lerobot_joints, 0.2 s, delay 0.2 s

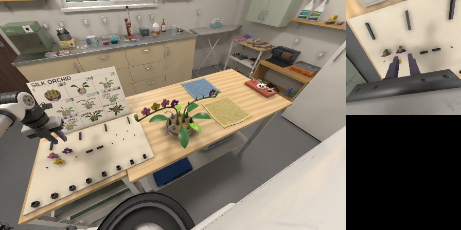R joints -69 96 90 81 84 90 -12, 760 279 113, 0 0 -100, -1 -100 0, 25. Torso joints 663. Base. Camera 242 -36 606, 62 -31 -72, -45 -89 0
{"j1.pos": -69.1, "j2.pos": 95.8, "j3.pos": 90.4, "j4.pos": 81.3, "j5.pos": 84.1, "j6.pos": 90.4, "j7.pos": -11.9, "grip.pos": 23, "t1.pos": 663.3, "forward.pos": 0.0, "left.pos": 0.0, "turn_left.pos": 0.0}

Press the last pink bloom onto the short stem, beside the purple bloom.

{"j1.pos": -67.6, "j2.pos": 93.0, "j3.pos": 92.8, "j4.pos": 68.6, "j5.pos": 86.4, "j6.pos": 88.2, "j7.pos": -0.6, "grip.pos": 23, "t1.pos": 663.3, "forward.pos": 0.0, "left.pos": -0.1, "turn_left.pos": 0.0}
